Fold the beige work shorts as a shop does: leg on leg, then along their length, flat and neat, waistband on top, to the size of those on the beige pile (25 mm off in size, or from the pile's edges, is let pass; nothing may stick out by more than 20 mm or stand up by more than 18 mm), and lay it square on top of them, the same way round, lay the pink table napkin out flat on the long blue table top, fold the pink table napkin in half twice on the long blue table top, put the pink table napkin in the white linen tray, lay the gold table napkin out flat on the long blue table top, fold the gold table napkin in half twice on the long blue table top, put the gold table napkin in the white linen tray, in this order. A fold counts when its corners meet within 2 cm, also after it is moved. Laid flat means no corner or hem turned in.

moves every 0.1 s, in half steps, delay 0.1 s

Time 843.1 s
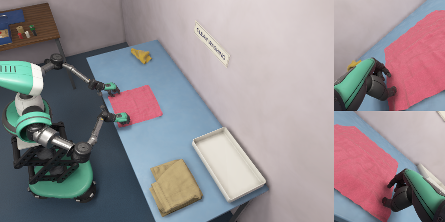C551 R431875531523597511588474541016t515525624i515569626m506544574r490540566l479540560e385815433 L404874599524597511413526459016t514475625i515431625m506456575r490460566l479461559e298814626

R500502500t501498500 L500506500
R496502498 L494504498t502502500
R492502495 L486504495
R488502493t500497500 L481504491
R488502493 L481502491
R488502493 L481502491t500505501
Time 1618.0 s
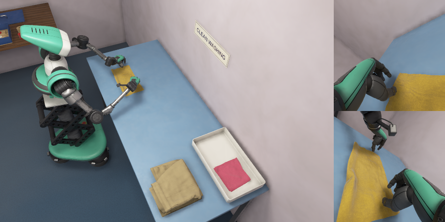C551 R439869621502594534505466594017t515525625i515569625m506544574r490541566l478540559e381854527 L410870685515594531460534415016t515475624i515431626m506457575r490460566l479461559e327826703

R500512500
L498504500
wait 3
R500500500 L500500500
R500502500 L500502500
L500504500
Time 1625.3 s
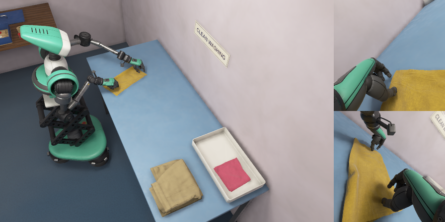C551 R400874619533594510590465527018t516524625i515569625m506544574r490541566l478540559e316870544 L450874668533594497406534508017t516476624i515431626m506457575r490460566l479461559e334817702

hold
Re506502498
Rt500498500e541508477 Lt500500501
R500500502e581512455
Re605508447
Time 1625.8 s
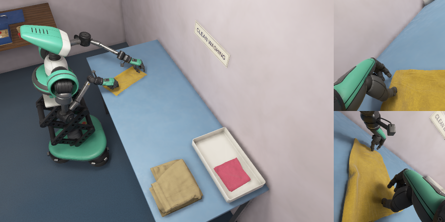C551 R400874619533594510590465527019t515523625i515569625m506544574r490541566l478540559e319871542 L450874669534594497406534508017t516476624i515431626m506457575r490460566l479461559e334817702

Rt500499500e609500451 Lt499500500
Re607490457 L500502500
Rt500501500e606482463
Re604474469
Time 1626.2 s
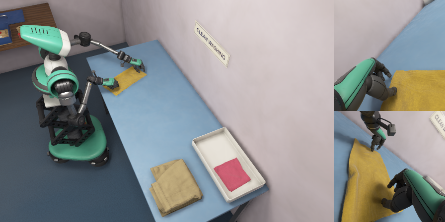C551 R400874619534594510590465527019t515523625i515569625m506544574r490541566l478540559e341871532 L450874668534594497406534508017t515476625i515431626m506457575r490460566l479461559e334817702

Re601468475
Re597462482
Rt499501499e591456486 Lt500500499
Re586452492
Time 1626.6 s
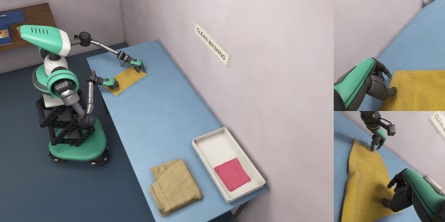C551 R400874619534594510590465527018t515524625i515569625m506544574r490541566l478540559e362865526 L450874668533594497406534508016t515475625i515431626m506457575r490460566l479461559e334817702

Re580450497
Re576446501
Rt500500501e570444505
Re565442508
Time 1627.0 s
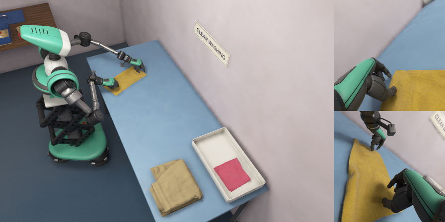C551 R400874619534594510590465527017t515524624i515569625m506544574r490541566l478540559e380854525 L450874669533594497406534508016t515475624i515431626m506457575r490460566l479461559e334817702

Re561440512 Lt500500501
Re557438516
Re551438517
Re533456514
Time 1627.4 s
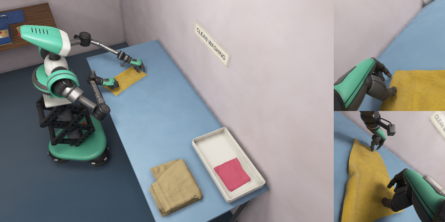C551 R400874619533594510590465527017t515525625i515569625m506544574r490541566l478540559e392841528 L450874668533594497406534508016t515475625i515431626m506457575r490460566l479461559e334817702

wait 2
Lt500501500
hold
R500502500 L500502500
hold
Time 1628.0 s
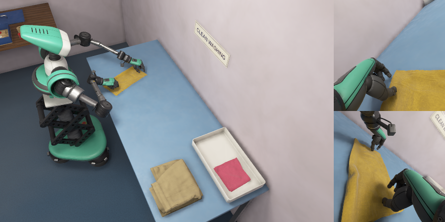C551 R400874619533594510590466527017t515525625i515569625m506544574r490541566l478540559e397836529 L450874669533594497406534508016t515475625i515431626m506457575r490460566l479461559e334817702

R500504500 L500504500
hold
R500502500t501499500 Lt501502500
Rt501498500
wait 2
R500502500t501497500
L502504498
L506504496500502500500t501503500
R500502502 L510504493500504500500
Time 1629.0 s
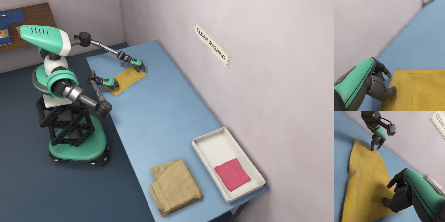C551 R400874619533594510590466527016t515526624i515569625m506544574r490541566l478540559e397836529 L450874668533594497406534508016t515475624i515431626m506457575r490460566l479461559e335817701

R502502502500502500500 L511504491500506500500
R502502502t501497501 L515504487500508500500t501502501
R500502504500504500500t501497501 L519504483500508500500
L519504483500508500500
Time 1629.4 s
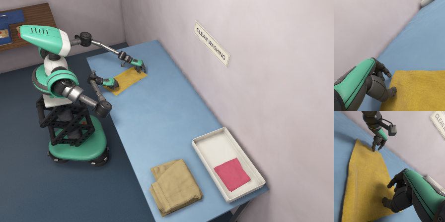C551 R400874619533594510590466526017t515525624i515569625m506544574r490541566l478540559e396836530 L453874666533594496406533512017t515476624i515431626m506457575r490460566l479461559e337816700

R502502504500504500500t501496501 L519504481500510500500
R502502504 L519504481500510500500
R502504504500504500500 L519504481500510498500
L517504481500510498500t502502501
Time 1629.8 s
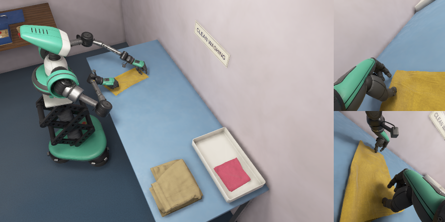C551 R400874620533594509591466524017t515525624i515569625m506544574r490541566l478540559e396837532 L456874663533594494407533517017t515476624i515431626m506457575r490460566l479461559e341813696

R500502504500502498500 L517504481500510500500
R502502504500504498500 L517504481500508500500
R502502504500504500500 L517504481500508500500
L517504479500510500500
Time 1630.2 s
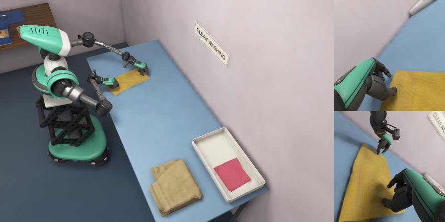C551 R400874621534594509591465522018t514524624i515569625m506544574r490541566l478540559e396838533 L459874658532594492409533524017t515476625i515431626m506457575r490460566l479461559e345812692

R502502504500502500500t502497500 L517504479500510500500
R502502504500504500500 L515504477498510500500t501501500
R500502504500504500500t502498500 L515504477498510500500
R500502504500504500500 L513504479500508498500
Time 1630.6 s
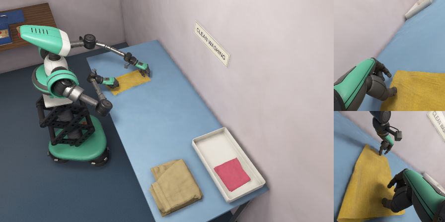C551 R400874621534594508592466520018t515524624i515569625m506544574r490541566l478540559e396838534 L462874654531594490410533529017t515476625i515431626m506457575r490460566l479461559e348814688

L511504481500508498500
L509504485500506500500
R500502502500502498500 L507504490500504500500
Rt501499501 L503504492
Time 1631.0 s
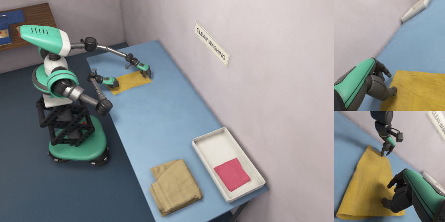C551 R400874621534594507592466518018t515524624i515569625m506544574r490541566l478540559e396839536 L464874650531594487412534535016t515475624i515431626m506457575r490460566l479461559e350817684

L502504496500502500500
hold
hold
L500502500
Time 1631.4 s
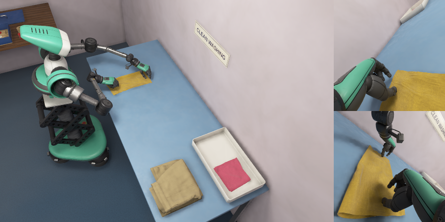C551 R400874622534594507592465518017t516525625i515569625m506544574r490541566l478540559e396839536 L465874649531594487413533536016t515475624i515431626m506457575r490460566l479461559e350818683

R502494500 L500494500
R502486500t500498500 L500486500
R502474500502498500500t500499500 L500474502498496498500t500501500
R502470500504494502500t499501500 L496468504496492498500t499499500
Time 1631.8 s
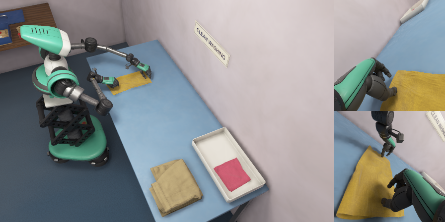C551 R401873622534594507592465518019t516523625i515569625m506544574r490541566l478540559e396839536 L465873649531594487413533536017t516476625i515431626m506457575r490460566l479461559e350817683

R510470497508488503500 L489468513492486501500
R522474495512484503500 L479472521490480501500
R532476494514482503500 L470474532488478501500e473450548
R536476494514482503500 L462478537486478501500e465464550
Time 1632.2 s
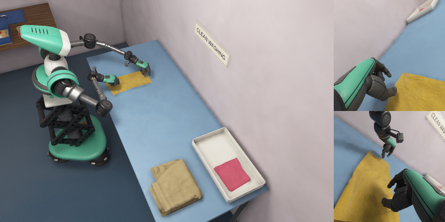C551 R403867621532594514591466523018t515524625i515569625m506544574r490541566l478540559e397835530 L463867652532594486410535526017t515476625i515431626m506457575r490460566l479461559e348810689

R538478496514484503500 L458480539486478501500e457486549
R540480499512484503500 L458482537488480501500
R546484503512484503500 L456484537488480501500
R549488507514484503500 L456490537488478501500
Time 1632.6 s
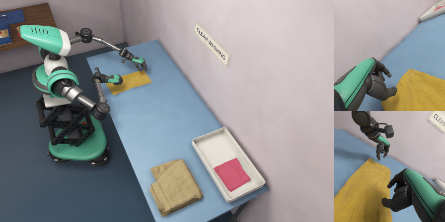C551 R411862621527592527589465530018t515524625i515569625m506544574r490541566l478540559e396828517 L455862659535592483407536509016t515475625i515431626m506457575r490460566l479461559e339806699

R551492513514486503500 L460492535488478499500
R551496519512488503500e501482486 L464498528488478499500
R552500523510492503500e506488500 L467500522488480499500
R554500523510494501500e506494506 L471500518490484497500
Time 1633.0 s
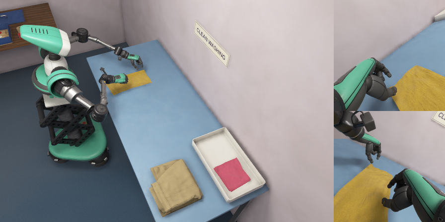C551 R421861624521590538586464536018t515524625i515569625m506544574r490541566l478540559e395824511 L446860666538590480408537491016t515475625i515431626m506457575r490460566l479461559e328812707

R554498525508494501500 L473500516490486497500
R552500527508496501500 L475502514490486497500
R550500527508496501500 L477500514492486497500
R550500527508496501500 L479502511492486499500
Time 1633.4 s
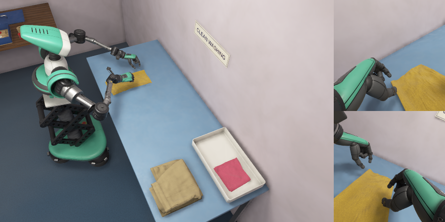C551 R432861630518588544585464538018t515524625i515569625m506544574r490541566l478540559e397823514 L441860670543588478410538477016t515475625i515431626m506457575r490460566l479461559e321816710

R552498529506496502500 L478502507494488498500
R550500527506496502500 L480500507494488498500
R544500525506498502500 L482500507494490496500
R538498524506498502500e512496523 L486500505494492498500e486502505
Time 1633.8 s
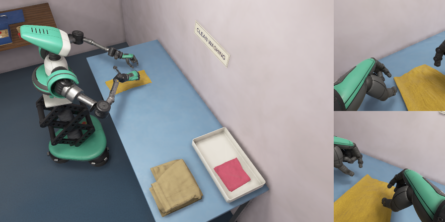C551 R443861636515586549585463539018t515524625i515569625m506544574r490541566l478540559e399824519 L437860672546586478414538467016t515475625i515431626m506457575r490460566l479461559e316820712

R529498518 L488500505496494498500e490498505
R521500513502498500500 L492500501498496498500
R510500505 L496500500498498500500
hold
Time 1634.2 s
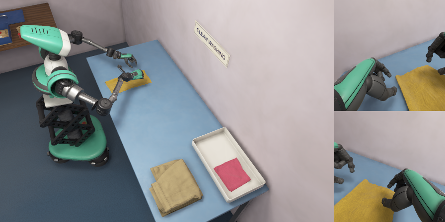C551 R449861640514585551584463539018t515524625i515569625m506544574r490541566l478540559e401823523 L434861673548585477416538462016t515475625i515431626m506457575r490460566l479461559e314820712

hold
hold
B499500500
B493498500
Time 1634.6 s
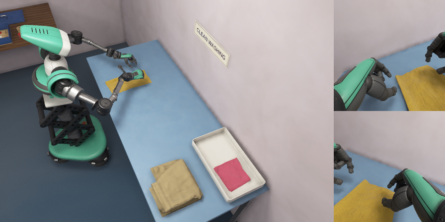C551 R450861640514585551584463539018t515524625i515569625m506544574r490541566l478540559e401823523 L434861673548585477416537461016t515475625i515431626m506457575r490460566l479461559e314820712

B480496500
B466493500
B453491500
B445489499
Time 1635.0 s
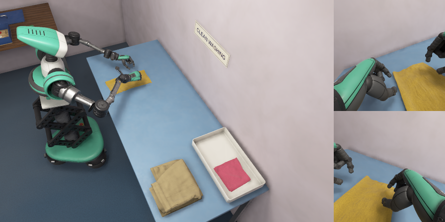C551 R442861635513585551584463539018t515524625i515569625m506544574r490541566l478540559e395823519 L427861667548585477416537461016t515475625i515431626m506457575r490460566l479461559e308820708

B440488499
B440487500
B443488500
B450490500
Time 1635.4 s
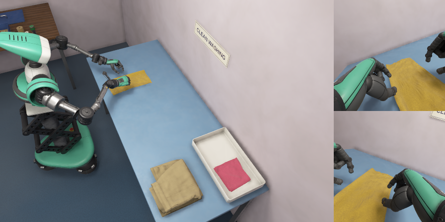C551 R421860619514585551584463539018t515524625i515569625m506544574r490541566l478540559e375823504 L406860652548585477416537461016t515475625i515431626m506457575r490460566l479461559e288820693

B460492499
B473494500
B487497500
hold
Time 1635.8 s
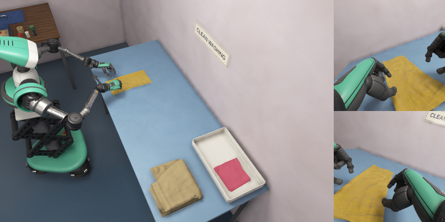C551 R408860609514584552584462539018t515524625i515569625m506544574r490541566l478540559e360823493 L392860642549584477416538461016t515475625i515431626m506457575r490460566l479461559e274820682

hold
hold
hold
hold
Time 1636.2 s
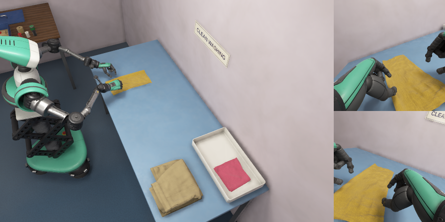C551 R409861610514585551584463539018t515524625i515569625m506544574r490541566l478540559e360823493 L394861643548585477416537461016t515475625i515431626m506457575r490460566l479461559e273820682

hold
hold
hold
hold
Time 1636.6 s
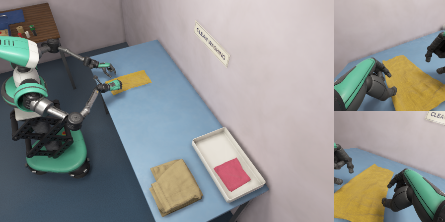C551 R409861609514585551584463539018t515524625i515569625m506544574r490541566l478540559e359823493 L393861642548585477416537461016t515475625i515431626m506457575r490460566l479461559e273820682

hold
R500502502 L500502498
R502506506 L502506498
R507510510 L504510498
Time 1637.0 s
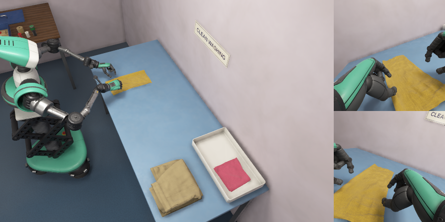C551 R409861610514585551584463539018t515524625i515569625m506544574r490541566l478540559e359823493 L393861642548585477416537461016t515475625i515431626m506457575r490460566l479461559e273820682

R509514511 L504514498
R509520515 L506520496
R507522516 L506522496
R507524514 L506524496
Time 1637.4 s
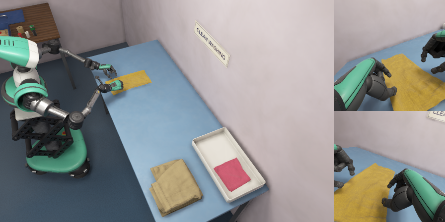C551 R411865613514585551584463539018t515524625i515569625m506544574r490541566l478540559e360825496 L394864641548585477416537461016t515475625i515431626m506457575r490460566l479461559e274822681

R507524512 L506526498
R505526508 L504524496
R502522506 L504522498
R500516502 L502518500
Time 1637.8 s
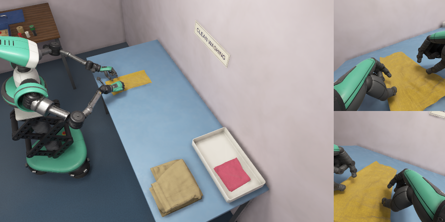C551 R412869615514585551584463539018t515524625i515569625m506544574r490541566l478540559e360828499 L396869641548585477416537461016t515475625i515431626m506457575r490460566l479461559e275825679

R500510500 L502512500
R500506500
hold
hold
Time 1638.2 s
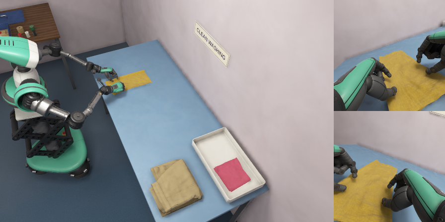C551 R412872615514585551584463539018t515524625i515569625m506544574r490541566l478540559e359830500 L396872641548585477416537461016t515475625i515431626m506457575r490460566l479461559e276827678

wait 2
R500500500 L500502498
R500502500 L500504498
L500504498
L500502498
R498500500 L500502498
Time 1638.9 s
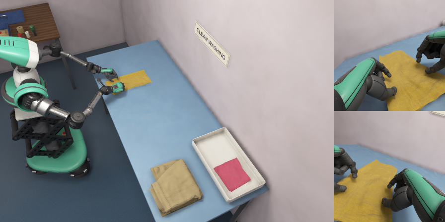C551 R412873615514585551584463539018t515524625i515569625m506544574r490541566l478540559e359830500 L396873640548585477416537461016t515475625i515431626m506457575r490460566l479461559e276827678

L500504498
R498502502 L500504498
hold
R500500500 L500500500
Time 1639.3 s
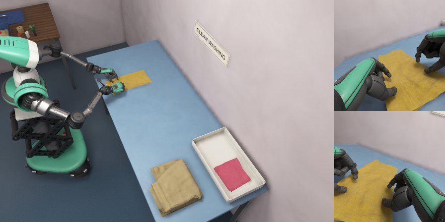C551 R412873615514585551584463539018t515524625i515569625m506544574r490541566l478540559e359830501 L396874640548585477416537461016t515475625i515431626m506457575r490460566l479461559e276828678

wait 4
R500500500 L500502500
R498502500 L500504498t500500499
hold
Lt499502500
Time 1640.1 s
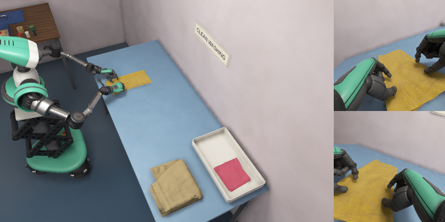C551 R412873615514585551584463539018t515524625i515569625m506544574r490541566l478540559e359830501 L396874640548585477416537461015t515474624i515431626m506457575r490460566l479461559e276828678

L502502500
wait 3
R500500502 Lt499503501
R500502502 L500504500
hold
hold
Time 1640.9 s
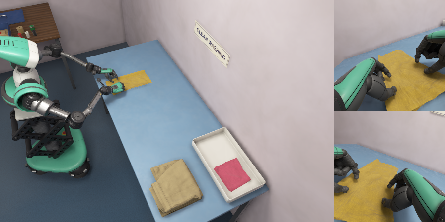C551 R412873616514585551584463539018t515524625i515569625m506544574r490541566l478540559e359831501 L396874640548585477416537461015t515474624i515431626m506457575r490460566l479461559e276828678

hold
Lt499504501
R500502500
hold
R500502502 L500504500t499505500
hold
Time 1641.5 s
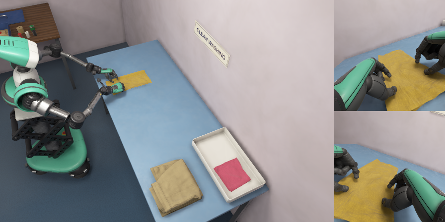C551 R411874615514585551584463539018t515524625i515569625m506544574r490541566l478540559e359831501 L396874640548585477416537461015t515474625i515431626m506457575r490460566l479461559e276828678

hold
Rt500500499
Lt498505501
hold
R500502500
hold
R500502500
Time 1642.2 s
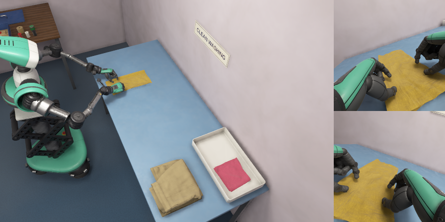C551 R411874616514585551584463539018t515524624i515569625m506544574r490541566l478540559e359831501 L396874640548584477416537461016t515475624i515431626m506457575r490460566l479461559e276828678

R500502500 Lt498506501
R500504500
Rt499500501
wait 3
Rt499498500
Lt498506500
R498504498t498497500 L496504498
R492502495 L490504495
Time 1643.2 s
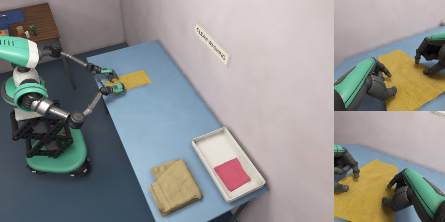C551 R411874616514585551584463539016t516526624i515569625m506544574r490541566l478540559e359831501 L396874640548584477416538461016t515475624i515431626m506457575r490460566l479461559e276828678

R484502493 L486504495
R482502493t498496501 L484504495
R482502493 L484504493
R483502491t499495501 L484504493
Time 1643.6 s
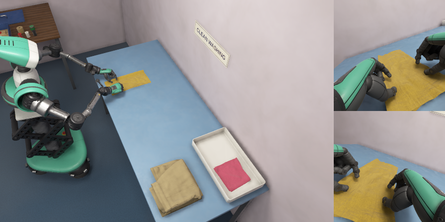C551 R409874615514585551584463539016t515526624i515569625m506544574r490541566l478540559e358832499 L394874639548584477416538461017t515476624i515431626m506457575r490460566l479461559e274829678

R481504491 L484504493t498506501
R481504491 L484504495
R482502493 L484504493
R484502493t499494500 L484506493
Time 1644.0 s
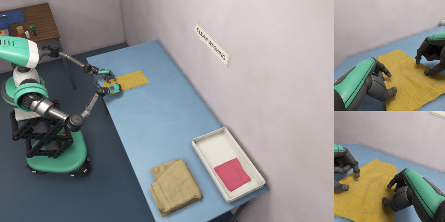C551 R405874613514585552584463539016t515526624i515569625m506544574r490541566l478540559e357832497 L391874638548584477416538461017t515476624i515431626m506457575r490460566l479461559e272829679

R483502491 L484506493t499505501
R483502491 L482504495
R482502493 L482504495
R482502493t499496501 L484504493
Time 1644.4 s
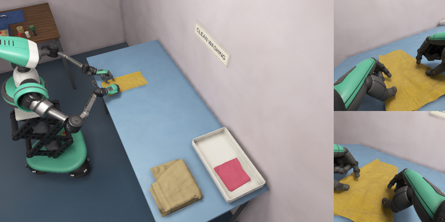C551 R402874611514585551584463539018t515524624i515569625m506544574r490541566l478540559e356833494 L387874637548584477416538461016t515476624i515431626m506457575r490460566l479461559e270829680

R481502491 L484506493t498505501
R483502491 L484504493
R482504493 L484504495
R482502493t500497501 L484504495
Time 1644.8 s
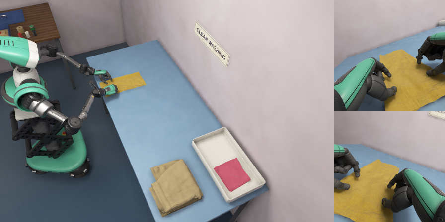C551 R398874610514585551584463539018t515524624i515569625m506544574r490541566l478540559e354834492 L384874635548584477416538461016t515475625i515431626m506457575r490460566l479461559e267830680

R481502491 L484504493
R483502491t499497500 L484504493
R484502493 L482504493
R484502493 L482504495
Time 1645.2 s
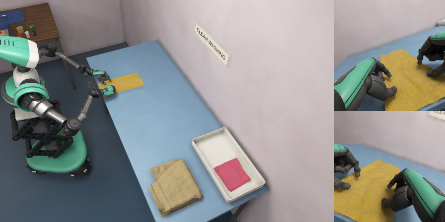C551 R394874608514585551584463539018t516524625i515569625m506544574r490541566l478540559e353834490 L381874634548584477416538461016t515475625i515431626m506457575r490460566l479461559e265830681

R482502493 L484504495
R481502491 L484506495
R481502491 L484506493502500500500t498506500
R484500493 L484504493t497507500
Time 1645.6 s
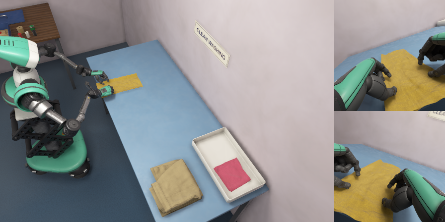C551 R391874607514585551584463539018t515524624i515569625m506544574r490541566l478540559e352835488 L378874633548584477416538461016t515475625i515431626m506457575r490460566l479461559e263830681

R484500493t499497501 L484504493
R484502493 L484504493
R486502495t499498500 L486506495
Rt499498500
